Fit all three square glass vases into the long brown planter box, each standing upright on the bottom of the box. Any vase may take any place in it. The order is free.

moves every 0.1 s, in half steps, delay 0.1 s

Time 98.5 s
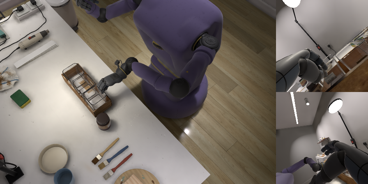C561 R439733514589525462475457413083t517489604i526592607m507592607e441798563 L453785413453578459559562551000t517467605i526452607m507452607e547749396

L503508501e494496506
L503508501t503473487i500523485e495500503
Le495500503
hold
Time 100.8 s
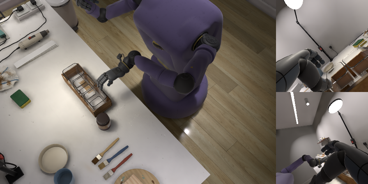C561 R440733514589525462475457413083t517489604i526592607m507592607e441798563 L458770414455580461561560552046t517491606i526429607m507429607e551738396

L554442512503500496500
L544456510
L531472506
L515484503
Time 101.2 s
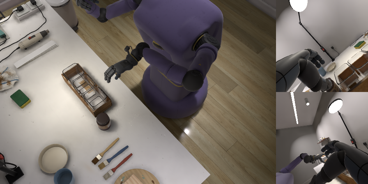C561 R440733514589525462475457413083t517489604i526592607m507592607e441798563 L468759417456581462562558553046t517491606i526429607m507429607e559729395

hold
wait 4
L503498501
L503498501502500499500
hold
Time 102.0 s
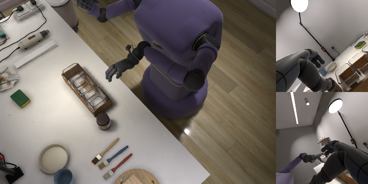C561 R440733514589525462475457413083t517489604i526592607m507592607e441798563 L469759417456582462562558553046t517491606i526429607m507429607e560729395

L503498501500500500500
hold
hold
hold
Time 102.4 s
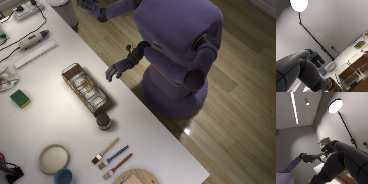C561 R440733514589525462475457413083t517489604i526592607m507592607e441798563 L469759417457582462562557554046t517491606i526429607m507429607e560729395

hold
hold
hold
hold
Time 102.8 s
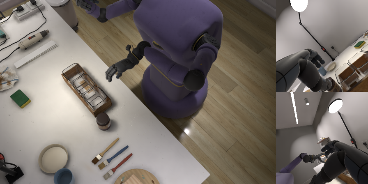C561 R440733514589525462475457413083t517489604i526592607m507592607e441798563 L469759417457582462562557554046t517491606i526429607m507429607e560729395

done
